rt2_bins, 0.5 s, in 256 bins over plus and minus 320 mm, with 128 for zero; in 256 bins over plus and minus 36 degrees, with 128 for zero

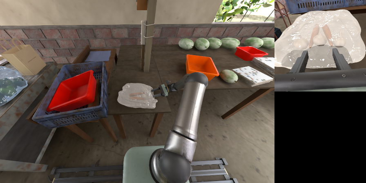R 574 -26 5, -6 95 -31, 100 7 0, 57. Base. Camera 12 147 651, 67 -3 -74, -4 -100 0

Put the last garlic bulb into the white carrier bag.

0 130 100 153 114 127 129 122 128 128 128
